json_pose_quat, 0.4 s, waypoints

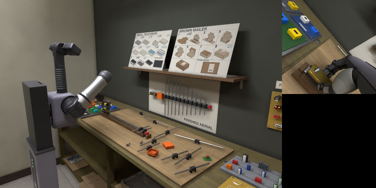R 445 154 72, 3 5 -100, 100 1 3, 19, tips 13 22 104, 20 53 106, 5 54 105, -8 36 47. Base. Camera -332 -1264 572, 62 75 -22, 77 -63 0
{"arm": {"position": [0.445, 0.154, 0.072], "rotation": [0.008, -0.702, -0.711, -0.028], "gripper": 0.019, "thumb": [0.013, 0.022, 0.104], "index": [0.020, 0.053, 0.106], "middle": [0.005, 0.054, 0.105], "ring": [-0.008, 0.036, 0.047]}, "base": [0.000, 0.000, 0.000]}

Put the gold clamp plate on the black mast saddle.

{"arm": {"position": [0.445, 0.153, 0.075], "gripper": 0.025, "thumb": [0.013, 0.020, 0.104], "index": [0.020, 0.057, 0.105], "middle": [0.005, 0.057, 0.105]}, "base": [0.000, 0.000, -0.001]}
